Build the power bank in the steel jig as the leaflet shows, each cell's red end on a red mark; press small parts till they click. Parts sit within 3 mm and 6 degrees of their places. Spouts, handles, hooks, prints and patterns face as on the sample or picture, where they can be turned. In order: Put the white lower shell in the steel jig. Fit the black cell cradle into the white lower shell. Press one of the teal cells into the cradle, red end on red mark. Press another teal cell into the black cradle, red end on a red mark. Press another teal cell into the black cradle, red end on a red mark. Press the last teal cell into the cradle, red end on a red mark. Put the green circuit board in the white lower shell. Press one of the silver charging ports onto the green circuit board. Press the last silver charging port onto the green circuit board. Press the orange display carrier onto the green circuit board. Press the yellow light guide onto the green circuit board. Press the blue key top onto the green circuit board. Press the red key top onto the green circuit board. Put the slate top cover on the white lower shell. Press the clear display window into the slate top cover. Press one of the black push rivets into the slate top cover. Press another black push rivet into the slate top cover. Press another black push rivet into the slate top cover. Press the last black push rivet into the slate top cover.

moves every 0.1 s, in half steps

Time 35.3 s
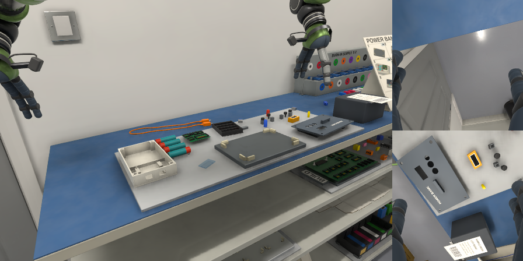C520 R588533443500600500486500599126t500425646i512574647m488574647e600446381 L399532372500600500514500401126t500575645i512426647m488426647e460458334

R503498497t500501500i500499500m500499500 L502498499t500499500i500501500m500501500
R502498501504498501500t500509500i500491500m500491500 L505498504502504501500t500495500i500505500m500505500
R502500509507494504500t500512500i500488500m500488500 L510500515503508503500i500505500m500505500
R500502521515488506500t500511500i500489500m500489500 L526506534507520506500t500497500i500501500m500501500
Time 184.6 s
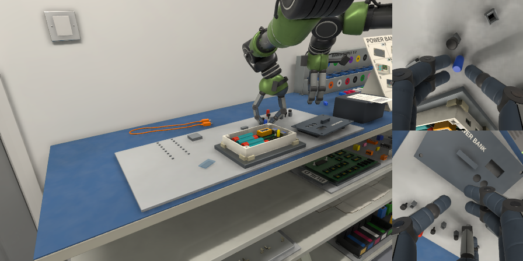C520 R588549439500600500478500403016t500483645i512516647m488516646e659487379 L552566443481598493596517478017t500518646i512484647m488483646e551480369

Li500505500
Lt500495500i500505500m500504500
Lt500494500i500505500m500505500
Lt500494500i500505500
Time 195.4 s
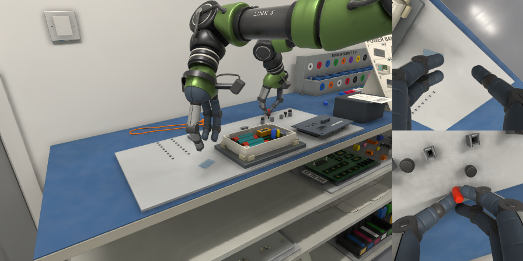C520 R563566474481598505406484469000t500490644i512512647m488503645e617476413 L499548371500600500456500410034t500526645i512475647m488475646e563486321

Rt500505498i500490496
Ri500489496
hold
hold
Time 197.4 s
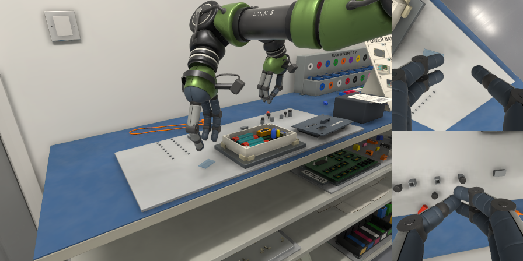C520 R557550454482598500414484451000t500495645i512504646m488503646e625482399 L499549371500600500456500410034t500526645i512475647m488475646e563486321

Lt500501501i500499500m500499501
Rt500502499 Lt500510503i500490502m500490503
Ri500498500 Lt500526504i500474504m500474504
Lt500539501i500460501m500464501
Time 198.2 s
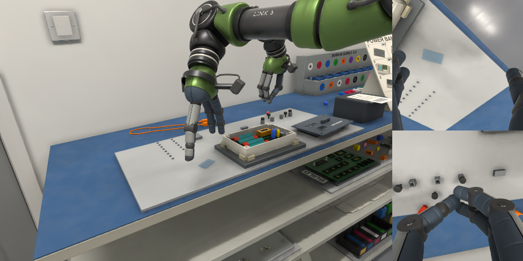C520 R557550453482598500414484451000t500494645i512504647m488503646e625482399 L499548371500600500456500410126t500574646i512428647m488429647e563486321

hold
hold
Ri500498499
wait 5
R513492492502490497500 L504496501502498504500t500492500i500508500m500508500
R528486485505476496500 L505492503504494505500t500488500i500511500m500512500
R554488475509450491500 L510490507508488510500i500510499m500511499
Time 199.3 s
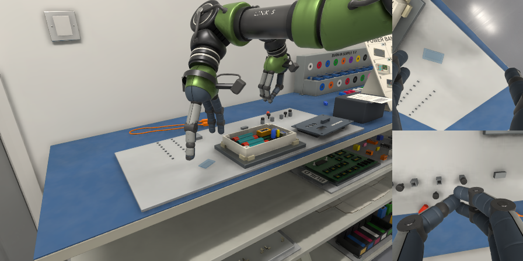C520 R558549453483599500417486447000t500494645i512504646m488503646e626483398 L499548371499600500457500410117t500568646i512434647m488434647e563486320

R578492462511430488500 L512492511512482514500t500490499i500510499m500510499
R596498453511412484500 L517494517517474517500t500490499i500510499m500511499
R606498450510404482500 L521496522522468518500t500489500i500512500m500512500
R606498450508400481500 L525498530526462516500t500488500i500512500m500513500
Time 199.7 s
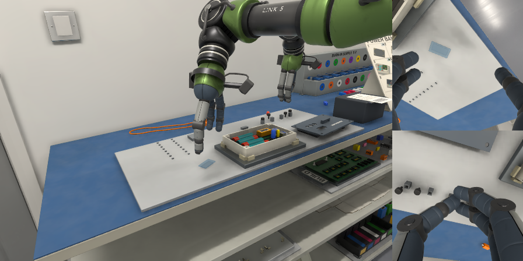C520 R569549447489599500441494419000t500494645i512504646m488503646e642487388 L500547373491599507466503406095t500557645i512445646m488445646e565486317

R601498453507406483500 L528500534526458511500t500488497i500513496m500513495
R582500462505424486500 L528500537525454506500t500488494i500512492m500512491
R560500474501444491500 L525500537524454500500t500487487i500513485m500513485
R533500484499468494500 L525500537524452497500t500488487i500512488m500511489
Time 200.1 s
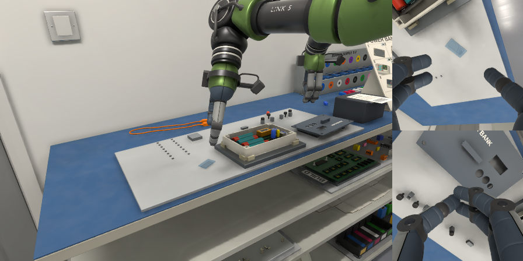C520 R586549440499600500490500400000t500494645i512504646m488503646e659487378 L505547380481596518492517402059t500540639i512463638m488464638e565485315

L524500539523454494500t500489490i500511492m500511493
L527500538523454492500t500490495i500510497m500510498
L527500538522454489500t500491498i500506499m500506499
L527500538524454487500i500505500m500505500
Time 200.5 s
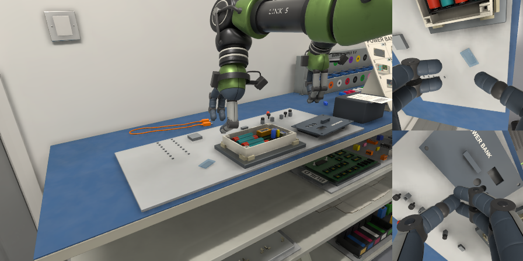C520 R588549439500600500497500400000t500494645i512504646m488503646e661487377 L508547386479595525515528405036t500528630i512475631m488475631e564486316

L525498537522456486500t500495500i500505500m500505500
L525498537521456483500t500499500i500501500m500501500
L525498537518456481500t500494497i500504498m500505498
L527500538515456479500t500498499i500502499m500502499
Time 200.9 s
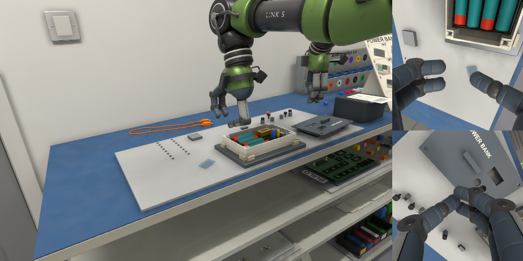C520 R588549439500600500497500400000t500494645i512504646m488503646e661487377 L513547393479593531544537418025t500522629i512479630m488479630e563486317

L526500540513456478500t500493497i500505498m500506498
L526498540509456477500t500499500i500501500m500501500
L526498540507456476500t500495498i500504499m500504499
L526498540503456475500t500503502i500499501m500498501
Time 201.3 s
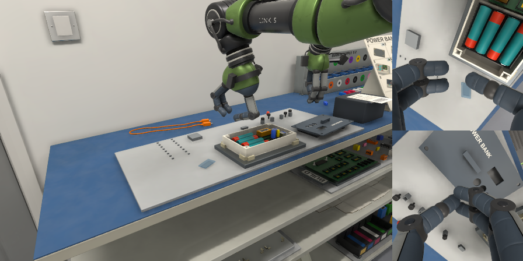C520 R588549439500600500497500400000t500494645i512504646m488503646e661487377 L517547400483593532567535435017t500517627i512482629m488483629e561487321

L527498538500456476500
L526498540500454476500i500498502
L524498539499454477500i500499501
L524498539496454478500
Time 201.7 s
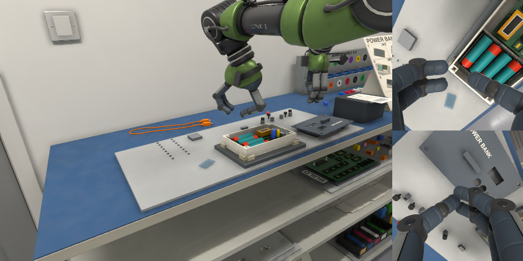C520 R588549439500600500497500400000t500494645i512504646m488503646e661487377 L521547407488595528586524455021t500520629i512481631m488482630e558487325

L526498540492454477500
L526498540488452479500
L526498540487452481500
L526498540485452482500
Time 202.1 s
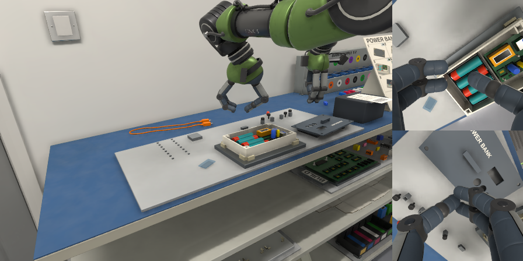C520 R588549439500600500497500400000t500494645i512504646m488503646e661487377 L525547412492598521596513476021t500520629i512481631m488482630e554488331

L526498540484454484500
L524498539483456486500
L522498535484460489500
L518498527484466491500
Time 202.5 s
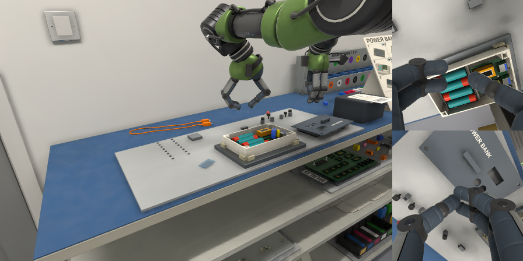C520 R588549439500600500497500400000t500494645i512504646m488503646e661487377 L529547420497600509600502503021t500520629i512481631m488482630e551487337

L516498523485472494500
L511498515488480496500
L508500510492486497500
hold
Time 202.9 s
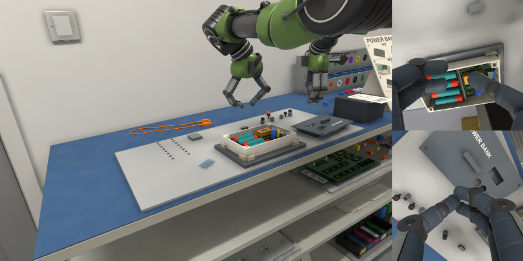C520 R588549439500600500497500400000t500494645i512504646m488503646e661487377 L531547423500600501599500517021t500520629i512481631m488482630e549487341

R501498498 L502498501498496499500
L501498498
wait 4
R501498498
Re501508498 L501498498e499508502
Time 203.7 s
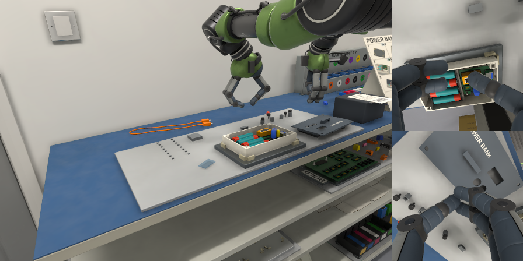C520 R588549439500600500497500400000t500494645i512504646m488503646e661487377 L532547423500600500598500519021t500520629i512481631m488482630e549487341

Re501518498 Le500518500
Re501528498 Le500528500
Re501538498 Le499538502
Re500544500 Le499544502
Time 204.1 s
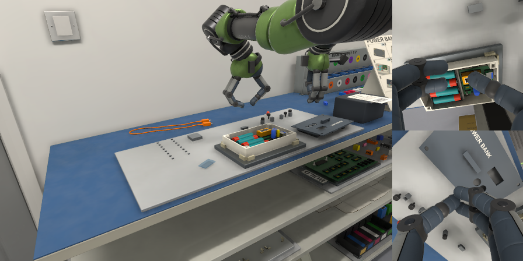C520 R588549439500600500497500400000t500494645i512504646m488503646e661491377 L532547423500600500598500519021t500520629i512481631m488482630e549491341

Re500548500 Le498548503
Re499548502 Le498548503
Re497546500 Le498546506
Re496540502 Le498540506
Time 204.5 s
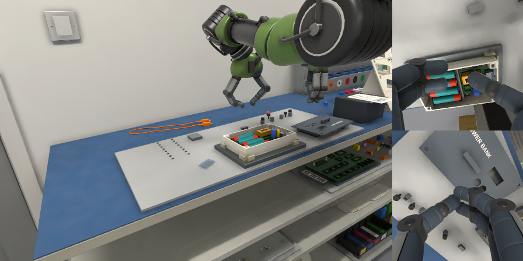C520 R588549439500600500497500400000t500494645i512504646m488503646e661498377 L532547423500600500598500519021t500520629i512481631m488482630e549499341

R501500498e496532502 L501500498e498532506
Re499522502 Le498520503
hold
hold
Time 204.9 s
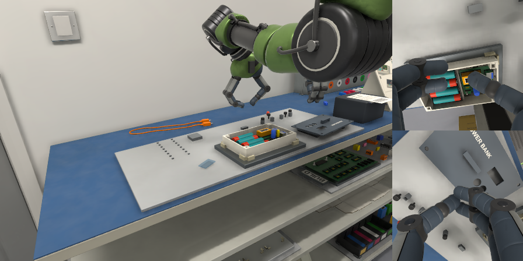C520 R588549439500600500497500400000t500494645i512504646m488503646e661503377 L532547423500600500598500519021t500520629i512481631m488482630e549503342

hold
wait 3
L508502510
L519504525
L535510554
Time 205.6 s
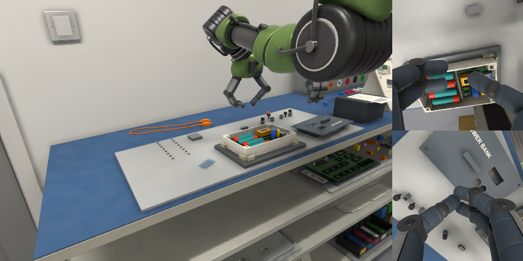C520 R588549439500600500497500400000t500494645i512504646m488503646e661503377 L532547424500600500598500519021t500520629i512481631m488482630e549503343

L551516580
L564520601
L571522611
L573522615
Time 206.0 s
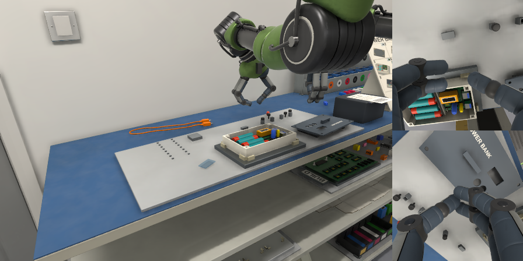C520 R588549439500600500497500400000t500494645i512504646m488503646e661503377 L541551439500600499598500518021t500520629i512481631m488482630e547501353

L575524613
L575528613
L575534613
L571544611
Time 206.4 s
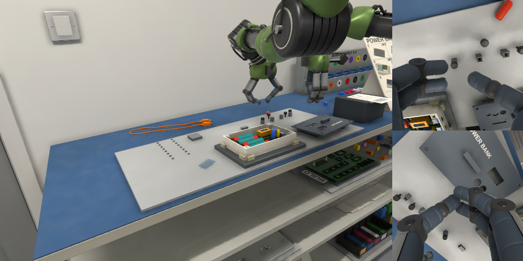C520 R588549439500600500497500400000t500494645i512504646m488503646e661503377 L554555458500600499598500518021t500520629i512481631m488482630e548495370

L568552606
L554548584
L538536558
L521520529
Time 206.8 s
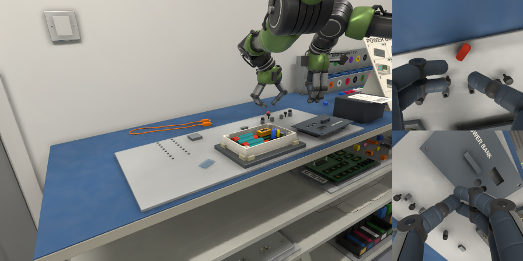C520 R588549439500600500497500400000t500494645i512504646m488503646e661503377 L563563474500600499598500518021t500520629i512481631m488482630e550486387

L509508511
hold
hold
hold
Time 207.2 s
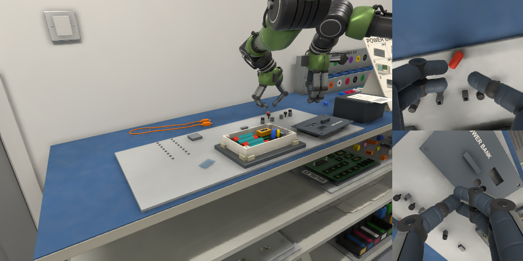C520 R588549439500600500497500400000t500494645i512504646m488503646e661503377 L564565475500600500598500519021t500520629i512481631m488482630e551484389

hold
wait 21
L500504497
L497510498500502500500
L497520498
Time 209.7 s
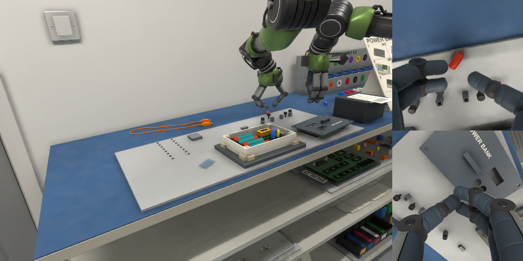C520 R588549439500600500497500400000t500494645i512504646m488503646e661503377 L564565475500600500598500518021t500520629i512481631m488482630e551484389

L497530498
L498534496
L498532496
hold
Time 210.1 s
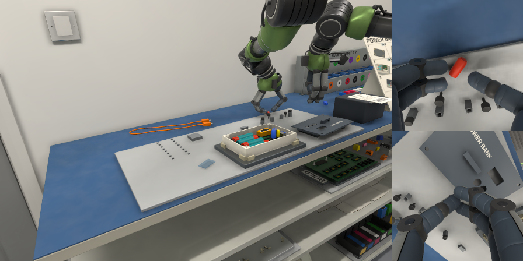C520 R588549439500600500497500400000t500494645i512504646m488503646e661503377 L564571475500600499598500518021t500520629i512481631m488482630e550482392

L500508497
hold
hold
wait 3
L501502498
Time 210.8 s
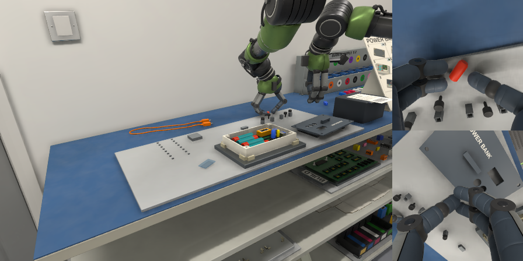C520 R588549439500600500497500400000t500494645i512504646m488503646e661503377 L564572475500600500598500518021t500520629i512481631m488482630e550481393

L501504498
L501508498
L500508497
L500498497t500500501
